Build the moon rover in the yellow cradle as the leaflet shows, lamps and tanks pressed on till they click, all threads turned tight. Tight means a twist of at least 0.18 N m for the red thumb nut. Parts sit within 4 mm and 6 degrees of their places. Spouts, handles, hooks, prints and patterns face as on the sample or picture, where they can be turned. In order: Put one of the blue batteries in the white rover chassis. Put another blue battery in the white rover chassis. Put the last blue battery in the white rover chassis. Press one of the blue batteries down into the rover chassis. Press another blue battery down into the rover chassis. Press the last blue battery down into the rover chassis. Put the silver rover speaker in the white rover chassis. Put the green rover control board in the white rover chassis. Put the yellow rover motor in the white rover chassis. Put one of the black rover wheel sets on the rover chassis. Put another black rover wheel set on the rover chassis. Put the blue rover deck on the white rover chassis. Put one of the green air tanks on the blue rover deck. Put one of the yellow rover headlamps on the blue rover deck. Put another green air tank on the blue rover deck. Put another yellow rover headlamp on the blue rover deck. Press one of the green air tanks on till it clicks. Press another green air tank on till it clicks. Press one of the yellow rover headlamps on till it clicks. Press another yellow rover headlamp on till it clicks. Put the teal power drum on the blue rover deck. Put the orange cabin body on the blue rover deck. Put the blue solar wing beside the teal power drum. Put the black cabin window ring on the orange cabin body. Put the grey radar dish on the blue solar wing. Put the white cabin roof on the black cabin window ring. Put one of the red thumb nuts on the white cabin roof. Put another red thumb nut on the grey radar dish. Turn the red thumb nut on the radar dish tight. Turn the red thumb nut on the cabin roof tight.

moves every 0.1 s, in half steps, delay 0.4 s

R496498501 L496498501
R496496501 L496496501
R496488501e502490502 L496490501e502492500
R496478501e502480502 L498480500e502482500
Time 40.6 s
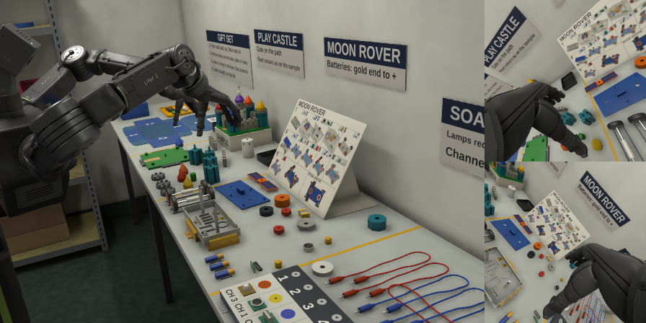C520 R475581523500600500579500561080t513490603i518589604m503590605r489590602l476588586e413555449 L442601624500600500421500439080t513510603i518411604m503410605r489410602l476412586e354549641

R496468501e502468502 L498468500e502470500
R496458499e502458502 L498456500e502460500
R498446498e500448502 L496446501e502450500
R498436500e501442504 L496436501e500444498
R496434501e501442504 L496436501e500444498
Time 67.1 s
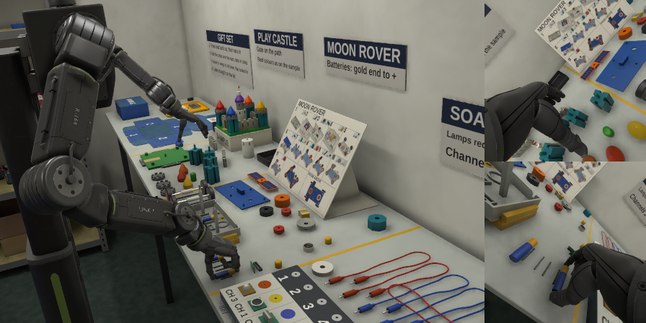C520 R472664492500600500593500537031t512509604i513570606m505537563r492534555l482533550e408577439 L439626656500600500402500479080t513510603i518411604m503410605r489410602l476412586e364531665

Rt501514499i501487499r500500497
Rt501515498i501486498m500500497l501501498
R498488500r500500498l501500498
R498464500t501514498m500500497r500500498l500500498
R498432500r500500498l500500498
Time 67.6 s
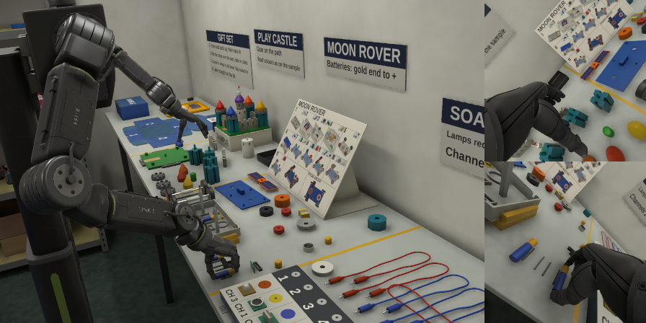C520 R472664492500600500593500537029t512511604i513569605m505537561r492534554l482533548e408577439 L440626656500600500402500479080t513510603i518411604m503410605r489410602l476412586e364531665

R498400498e515444449
R497380506t500513498m500500498r500500498l500500498
R493370519502500502500
R486380546506498503500
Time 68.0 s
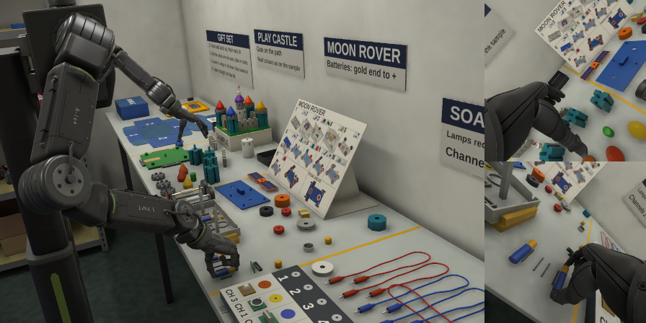C520 R472661492500600500593500537029t512511604i513568605m505537558r492534552l483533546e408575436 L440626656500600500402500479080t513510603i518411604m503410605r489410602l476412586e364531665

R480400575511498505500i501487499m500500498r500501498l500501499
R473430601513500504500
R468460617515500506500m500501498
R465482628515500506500t501513499r500501499l500501499
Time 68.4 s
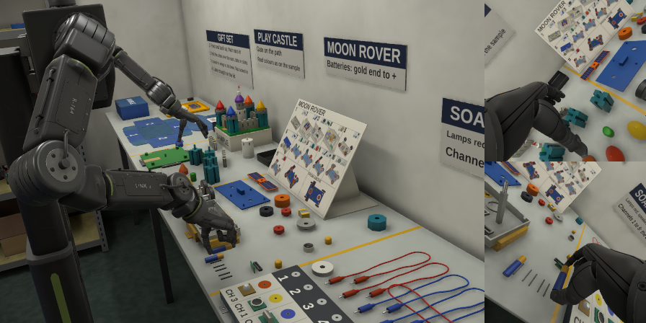C520 R471641494500600500593500537029t512511604i513568605m505537555r492534550l482533544e411565428 L440626656500600500402500479080t513510603i518411604m503410605r489410602l476412586e364531665

R464494632517498508500e492586586
R466500634517498508500e491582594
R464504634517498508500e490574600
R464506632517500506500e484568605
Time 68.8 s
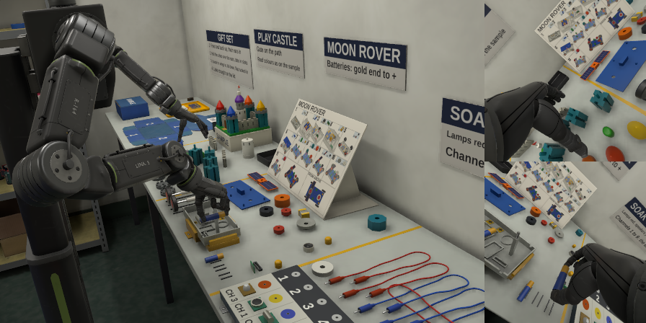C520 R467630511497600507593500537029t512511604i512569605m505537553r492535548l482534543e410574436 L440626656500600500402500479080t513510603i518411604m503410605r489410602l476412586e364531665

R464508632517500506500
R465520628517500506500
R468540619515498506500
R473570601513498506500
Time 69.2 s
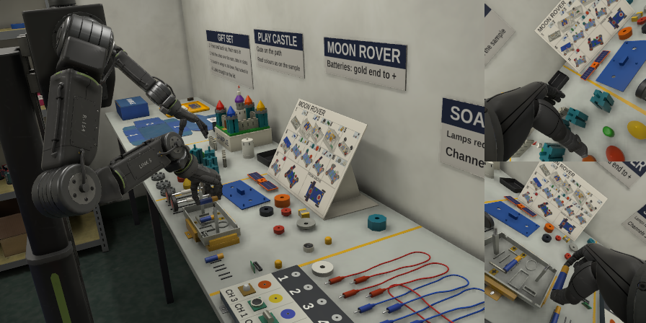C520 R462631534493598516593500538030t512511605i512568605m505538553r492535547l482535543e408588452 L440626656500600500402500479080t513510603i518411604m503410605r489410602l476412586e364531665

R480596575511500505500
R486602546508500503500
R491588519
R495562505
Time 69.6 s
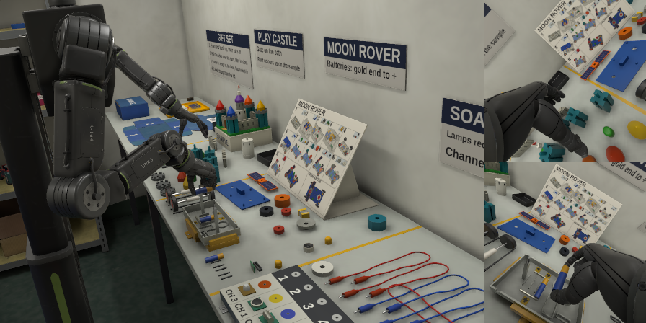C520 R456635556490596524593500538030t512511605i512568605m505538553r492535547l482535543e406595469 L439627656500600500402500479080t513510603i518411604m503410605r489410602l476412586e364531665

R497538496
R499520496
hold
hold
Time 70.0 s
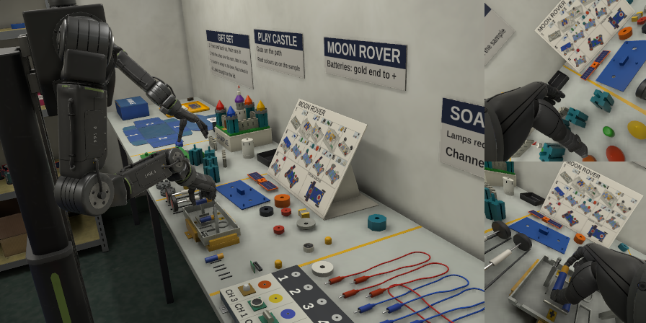C520 R454650564488595528592500538030t512511605i512568605m505538553r492535547l482535543e405597476 L440627656500600500402500479080t513510603i518411604m503410605r489410602l476412586e364531665

hold
hold
hold
hold
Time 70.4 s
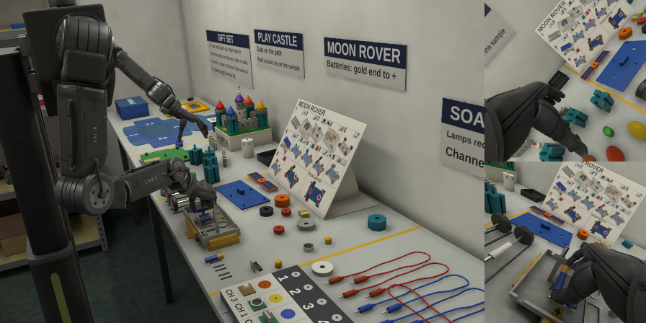C520 R454654564488595529592500538030t512511605i512568605m505538553r492535547l482535543e405597476 L439627656500600500402500479080t513510603i518411604m503410605r489410602l476412586e364531665

R499500496
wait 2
R497512496e508500499
R497522496e516500496
R497524496e522500495
R499516496e520500495
R499508496e514500496
Rt501510499i501490499r500501500
